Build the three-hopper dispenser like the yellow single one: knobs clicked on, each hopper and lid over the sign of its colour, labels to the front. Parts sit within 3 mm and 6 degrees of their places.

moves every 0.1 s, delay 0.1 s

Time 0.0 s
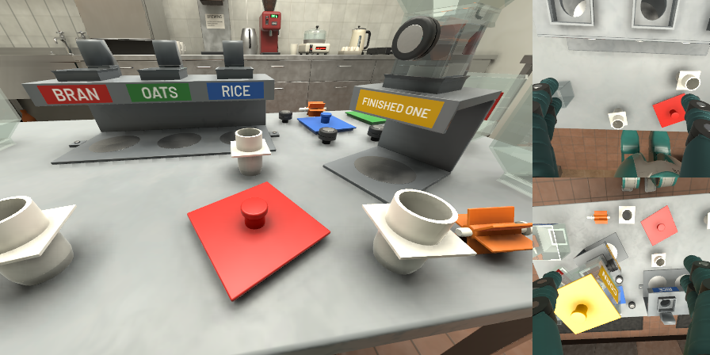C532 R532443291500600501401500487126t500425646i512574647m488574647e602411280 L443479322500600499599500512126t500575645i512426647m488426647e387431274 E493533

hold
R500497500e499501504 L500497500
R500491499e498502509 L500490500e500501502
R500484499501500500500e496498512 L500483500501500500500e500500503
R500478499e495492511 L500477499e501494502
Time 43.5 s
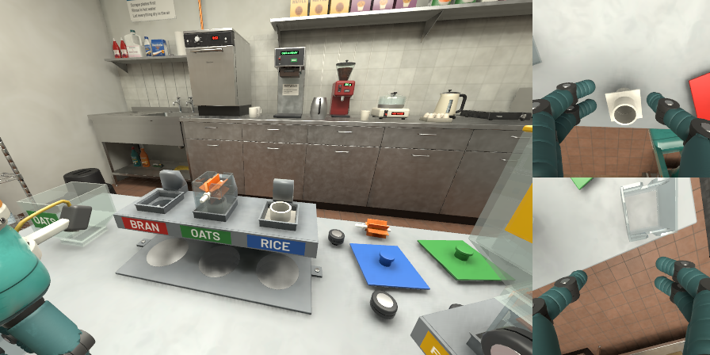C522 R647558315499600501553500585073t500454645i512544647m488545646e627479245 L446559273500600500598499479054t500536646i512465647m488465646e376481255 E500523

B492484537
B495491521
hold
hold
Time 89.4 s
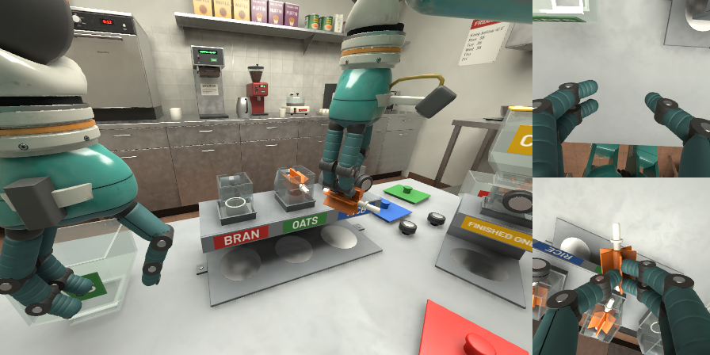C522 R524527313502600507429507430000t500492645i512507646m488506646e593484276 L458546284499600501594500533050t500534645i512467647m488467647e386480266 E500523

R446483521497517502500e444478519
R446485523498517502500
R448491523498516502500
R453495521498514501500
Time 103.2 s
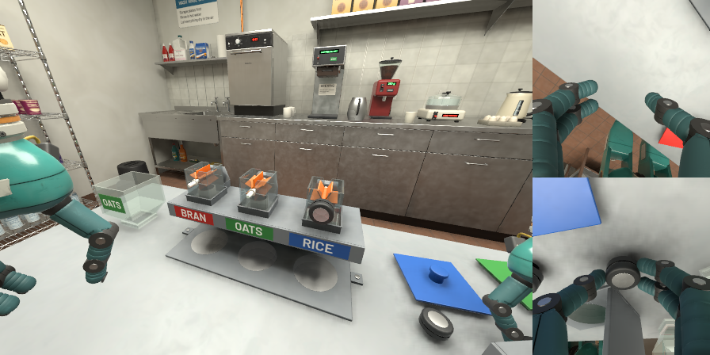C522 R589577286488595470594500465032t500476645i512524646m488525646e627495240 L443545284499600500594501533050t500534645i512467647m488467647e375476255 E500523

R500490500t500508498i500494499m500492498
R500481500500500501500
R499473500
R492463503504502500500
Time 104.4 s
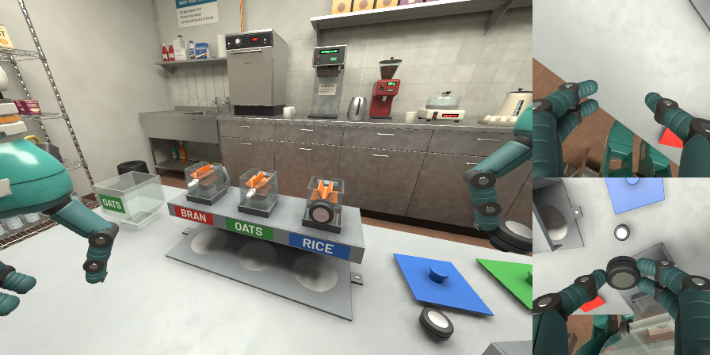C522 R565530292485599499588513455031t500476645i512524646m488525646e630477241 L443545284499600500594501533050t500534645i512467647m488467647e375476255 E500523

R458456502510505501500
R457458498510505501500
R456459495511505501500
R455461490512505501500
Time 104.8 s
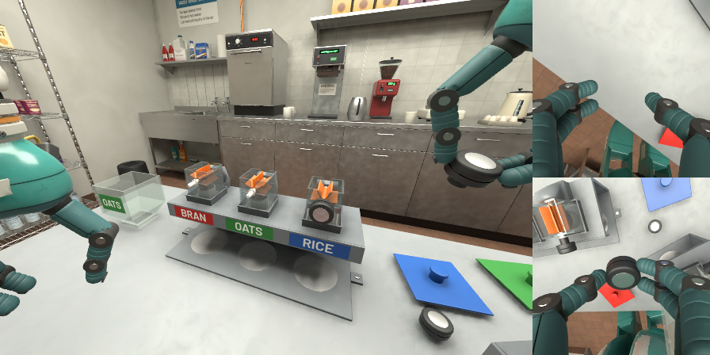C522 R547511293485597516585521452031t500476645i512524646m488525646e624473252 L443545284499600500594501533050t500534645i512467647m488467647e375476255 E500523

R454463487512506501500
R453466490514507501500
R452468498517508501500
R456474516520509502500e455468527
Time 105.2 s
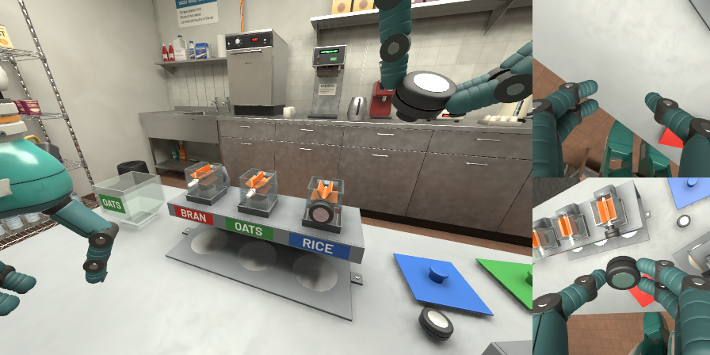C522 R526495289486591538580533450031t500476645i512524646m488525646e609465267 L443545284499600500594501533050t500534645i512467647m488467647e375476255 E500523

R462482535522510502500e461472519
R470497546522510502500e465493516 L501500500
R475514548523510502500e468511516
R478535539523511502500e466521516
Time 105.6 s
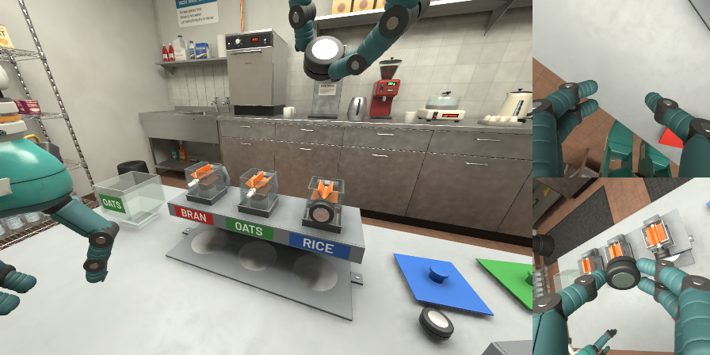C522 R511489305492574567571551452031t500476645i512524646m488525646e591456277 L443545284499600501594501533050t500534645i512467647m488467647e376476255 E500523

R478549525522511502500e460515515
R478556513521509502500e450506513
R478559505519508501500e438505510
R477560500516507501500e428510506
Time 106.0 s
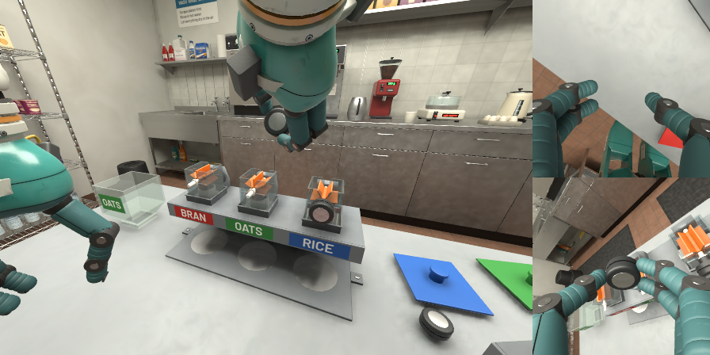C522 R501510315502548588563567461031t500476645i512524646m488525646e572461284 L443545284499600500594501533050t500534645i512467647m488467647e376476255 E500523

R476556499514507501500e425514499
R478549499511506501500e433519493
R480540499509504501500e445519489
R484531499506503500500e458516489
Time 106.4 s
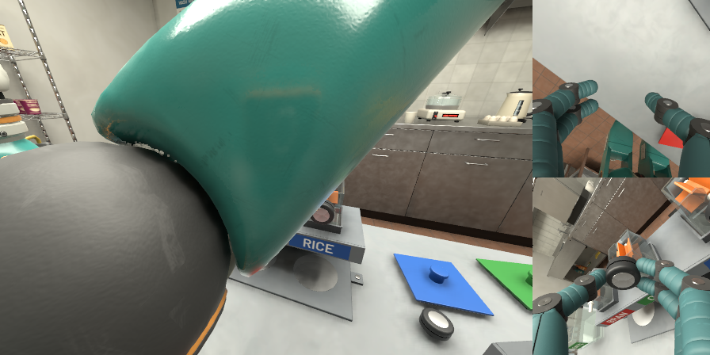C522 R491532315510529595559575471031t500476645i512524646m488525646e541467284 L443545284499600501594501533050t500534645i512467647m488467647e376476255 E500523

R488522500504502500500e470512490
R494511500e484505494
hold
R500501500
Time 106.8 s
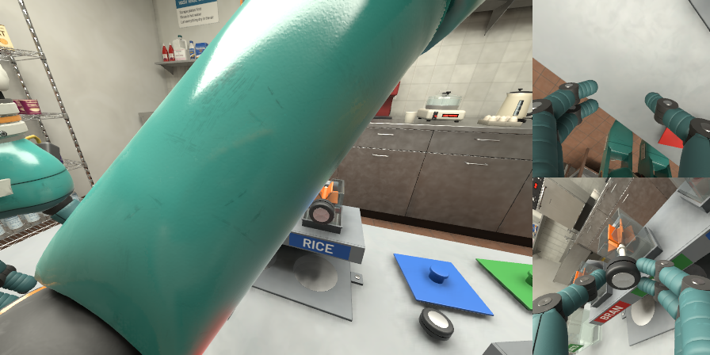C522 R486539315512524596558577474031t500476645i512524646m488525646e527472280 L443545284499600500594501533050t500534645i512467647m488467647e376476255 E500523

R500500500
R500500500500500500500
R500501499503500499500
R500502499505500498500e488502495
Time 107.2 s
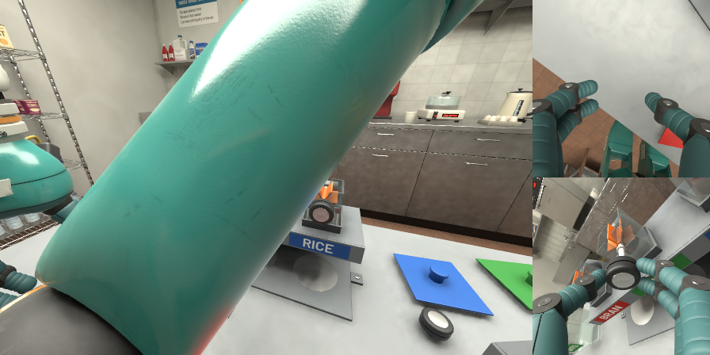C522 R486539315512523596558577474031t500476645i512524646m488525646e527472280 L443545284499600500594501533050t500534645i512467647m488467647e376476255 E500523

R500501501504500498500
R501499503e493494497
R502500503e494492497
R502500504e495492498
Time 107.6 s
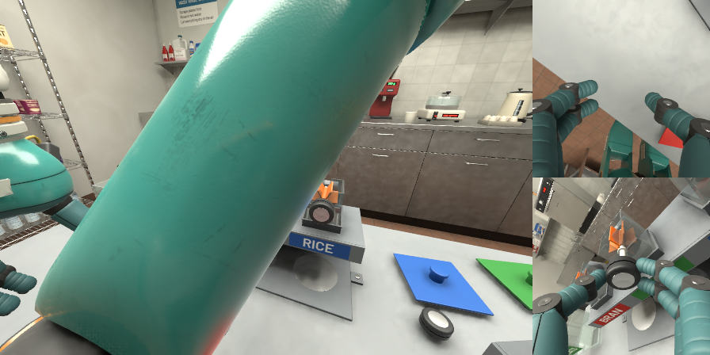C522 R487540315513518597560577478031t500476645i512524646m488525646e523472278 L443545284499600500594501533050t500534645i512467647m488467647e376476255 E500523

R502500505e496494498
R502500505e497494499
R501499504e498495499
hold
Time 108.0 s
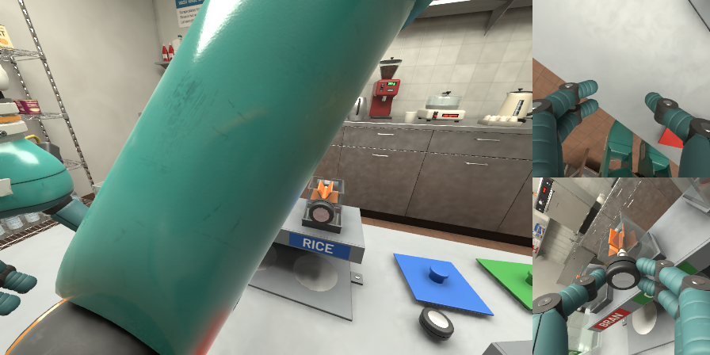C522 R488540318513519597560577477031t500476645i512524646m488525646e521469277 L443545284499600500594501533050t500534645i512467647m488467647e376476255 E500523

hold
hold
R501500504500501500500t500511497i500491497m500490498
R502500508500503500500t500525489i500480492m500479493e496497498
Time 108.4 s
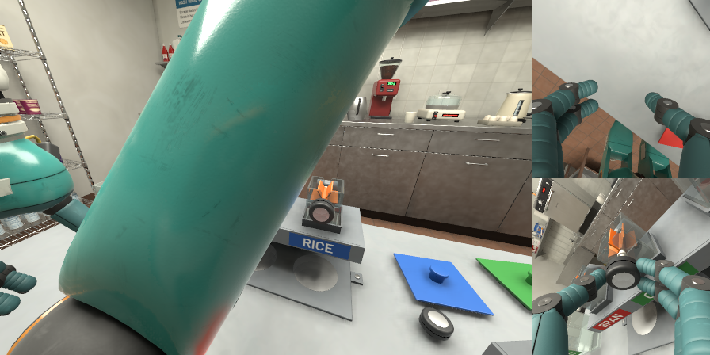C522 R488540318513519597560577477031t500476645i512524646m488525646e521468277 L443545284499600500594501533050t500534645i512467647m488467647e375476255 E500523

R503500510t500537479i500470486m500468487e494495497
R503500511t500540476i500468485m500466485e497494498
R504500511i500468485e501496500
R506500513
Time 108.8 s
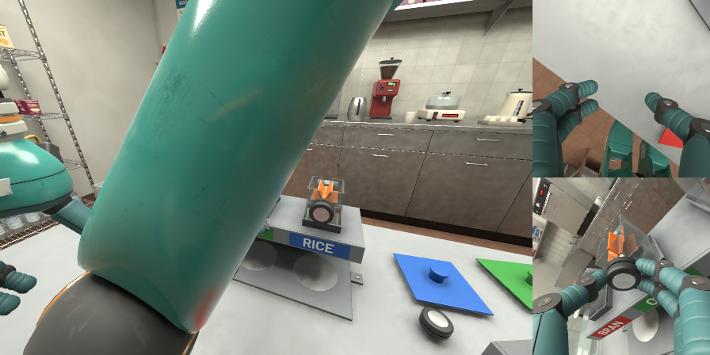C522 R488540321515519597560577476028t500479644i512523645m488524646e520467277 L443545284499600501594500533050t500534645i512467647m488467647e376476255 E500523

R507500515t500538478i500467485m500465485
R507500516t500539477i500468486m500466485
hold
R507499514502501502500
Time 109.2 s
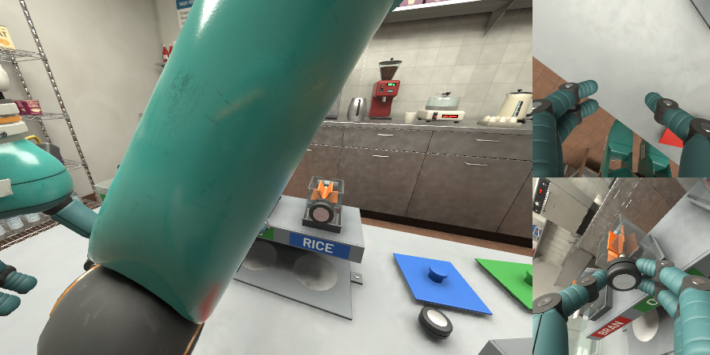C522 R488540322514520597560576476028t500479644i512523645m488524646e520466277 L443545284499600501594500533050t500534645i512467647m488467647e376476256 E500523

R507500510507501516500
R506500506513502531500e503511502
R505501504515501538500e501516501
R503501503514501536500e506521502
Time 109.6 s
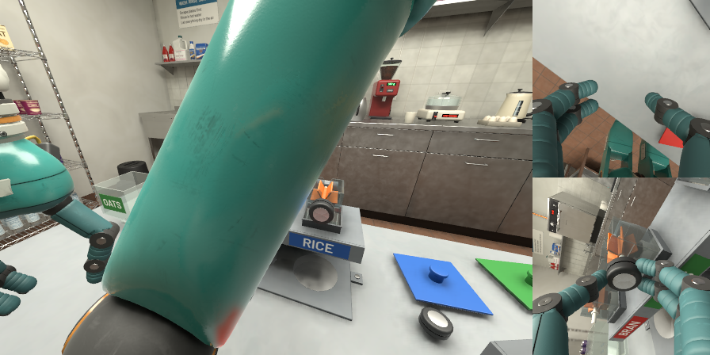C522 R489540321511512599533593485028t500479644i512523645m488524646e521469277 L443545284499600501594501533050t500534645i512467647m488467647e376476255 E500523

R503501503509501523500
hold
hold
hold
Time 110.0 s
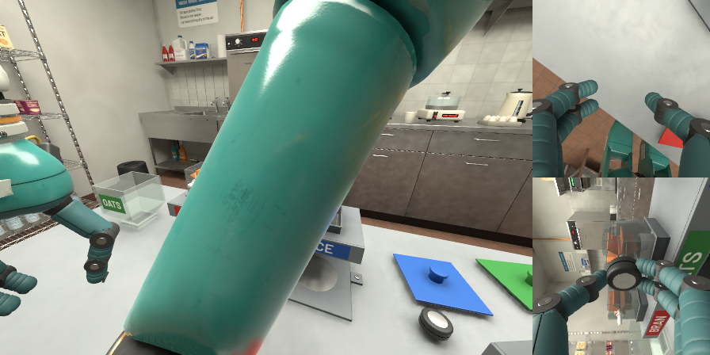C522 R489540321508504600507600495028t500479644i512523646m488524646e522475277 L443545284499600501594501533050t500534645i512467647m488467647e376476255 E500523

R502500502t500531485i500475491m500473490
Rt500511496i500491498m500490498
Rt500499500i500501500m500501500
Rt500498500i500502500m500502500
R501499502t500498500i500503500m500503500
R500500500t500497500i500503500m500503500
R498500495t500497500i500503500m500503500
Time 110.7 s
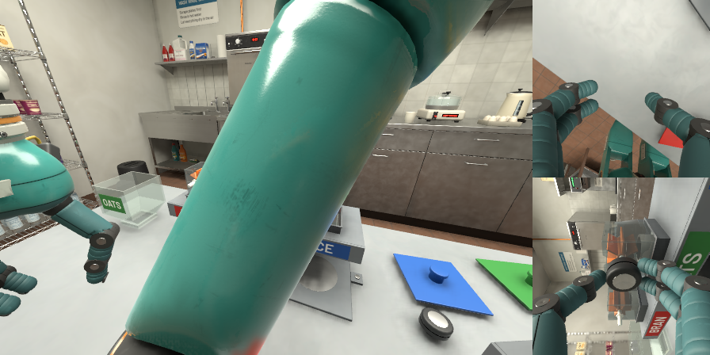C522 R489540321509504600507600495034t500476644i512526646m488527647e522475277 L443545284499600500594501533050t500534645i512467647m488467647e376476255 E500523

R496500489t500497500
R493500482t500497501e487499494
R494497478499500501500t500494501i500504500m500503500e484492492 L502500500500499500500
R506483486491500501500t500486501i500512500m500511500e504469503 L513501500499496498500
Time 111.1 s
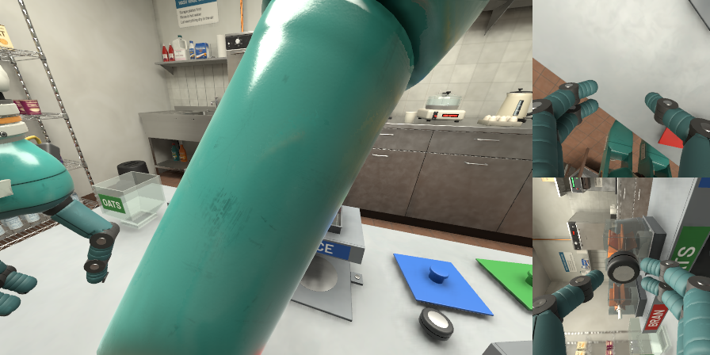C522 R487540316509504600506600495040t500472644i512529646m488530647e519475276 L443545284499600500594501533050t500534645i512467647m488467647e375476255 E500523

R521467498482500501500t500479501i500520501m500519500e532443513 L528501500498492497500
R531460509479500502500t500475500i500525500m500525499e551431514 L544503500497487496500
R534456517480500502500t500473500i500527500m500527500 L554504500497483494500
R535458522481500502500t500476500i500523500m500523500 L558506499497482493500
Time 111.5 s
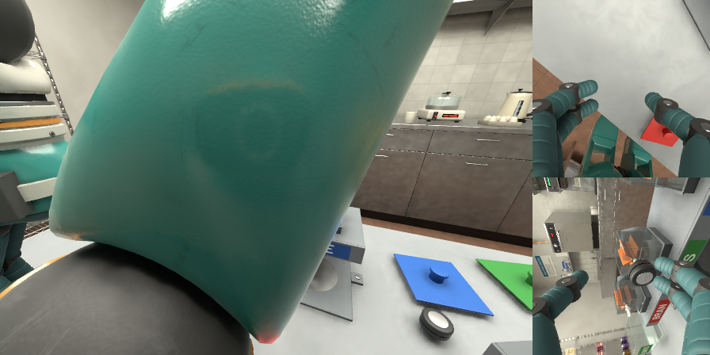C522 R495529314508525596505597474079t500451646i512548647m488548647e530454279 L455546284503600498590498544050t500534645i512467647m488467647e382480262 E500523

R536460525482500502500i500518499m500517499 L559505500497482493500
R541470528482500502500t500491499m500509499e569459484 L559505500496482494500
R545480531483500502500e565471481 L560506501496482494500
R547488532483500501500e557482481 L559506502497482493500
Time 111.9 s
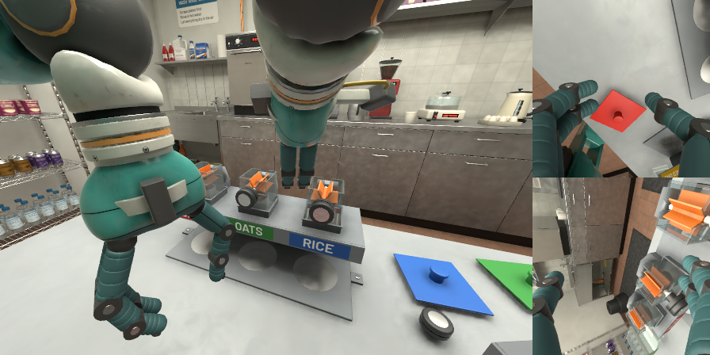C522 R511513325508552585502585448126t500427646i512573646m488573646e561431276 L481548284514599495574494567050t500534645i512467647m488467647e399489273 E500523

R546493531484500501500e547491483 L559506502497482493500
R540497527486500502500e536497487 L559505503497482493500
R534498522489500501500e525498490 L559505504497482493500
R527499517492500500500e516500493 L558506506497482493500
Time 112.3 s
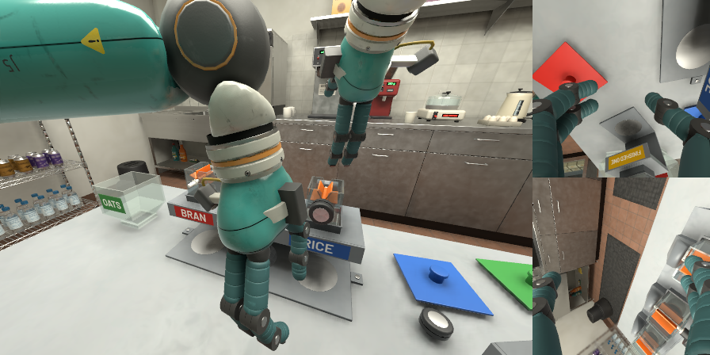C522 R530510338506571571500571429126t500425645i512574646m488574646e582426268 L507550285524597495552492585050t500534645i512467647m488467647e419497279 E500523

R519498512494500500500e510500495 L558506509497483493500
R510499506e505499497 L557507512497482493500
R503503501499500500500 L555512515496482493500
R500500500 L552516519497481493500
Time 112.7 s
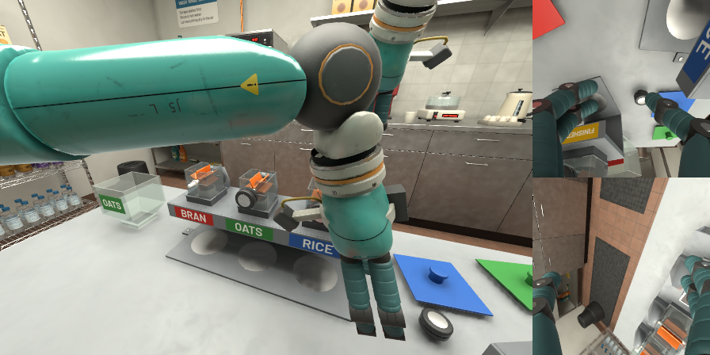C522 R539510343506577563500564423126t500425645i512574646m488574646e586426266 L533554289535594497526493596050t500534645i512467647m488467647e439502279 E500523

L548519520497481493500
L542522513497482493500
R499500500 L534523505498484494500
L524521498499488495500
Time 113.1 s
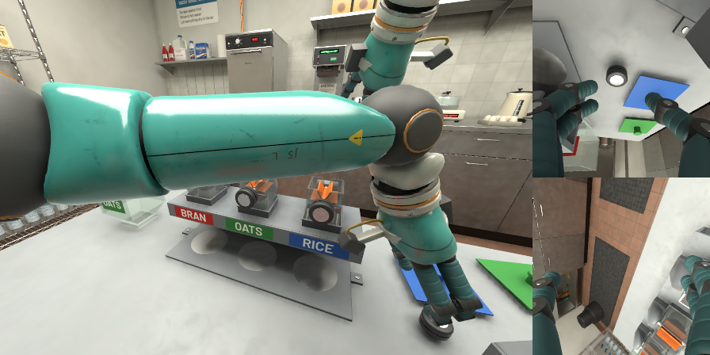C522 R539510343506577564500564423126t500425645i512574646m488574646e587426266 L555561296544590503498498600050t500534645i512467647m488467647e457508275 E500523

L516516495499491496500
L508508497499495498500
hold
L500500500
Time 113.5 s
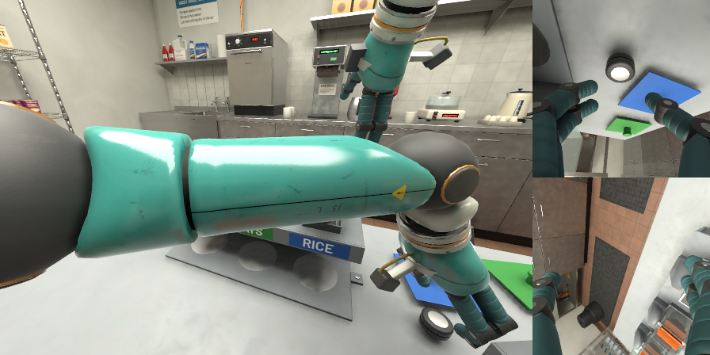C522 R539510343506577564500564423126t500425645i512574646m488574646e587426266 L563568294548588507484501599050t500534645i512467647m488467647e463512271 E500523

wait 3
R500501500
hold
R501501500
hold
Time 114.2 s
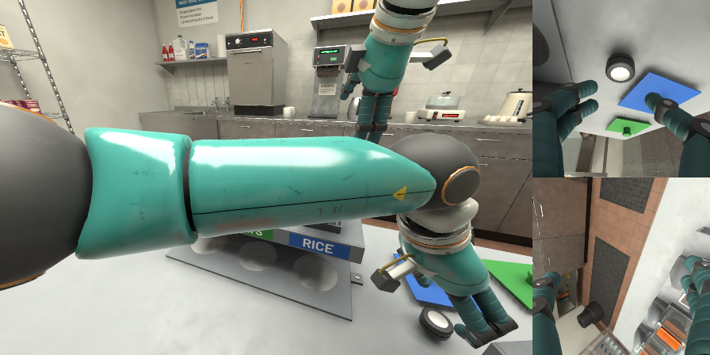C522 R539510343506577564500564423126t500425645i512574646m488574646e587426267 L563568294548588507484501599050t500534645i512467647m488467647e463512271 E500523

R500500500
hold
L499505500
L498513500500499500500
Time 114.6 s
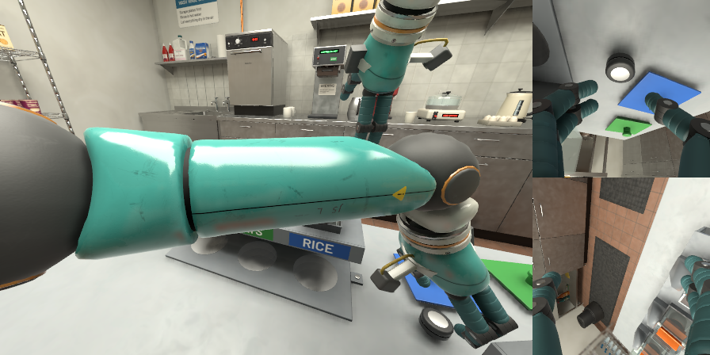C522 R539510343506577564500564423126t500425645i512574646m488574646e587426266 L563568294548588507484501599050t500534645i512467647m488467647e463512271 E500523

L498519500t500499500i500501500m500501500
L499519500t500495500i500504500m500504500
L500515499t500493500i500507500m500507500
L500511500t500488500i500512500m500512500
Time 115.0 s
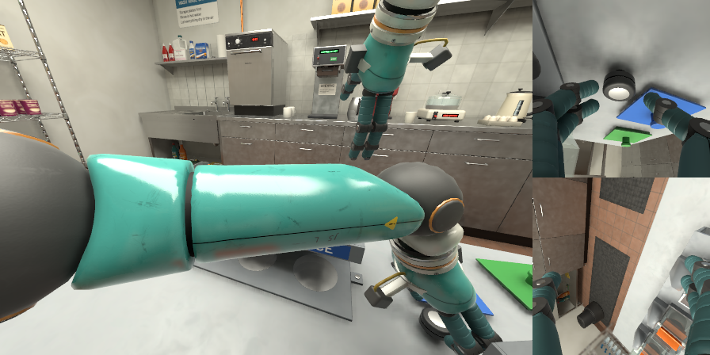C522 R539510343506577564500564423126t500425645i512574646m488574646e587426267 L562576294548588507483501599045t500532645i512469647m488469647e463515269 E500523

L499507500t500489500i500511500m500511500
Lt500497499i500502499m500503499
Lt500495498i500503499m500503499
Lt500492497i500505498m500505498
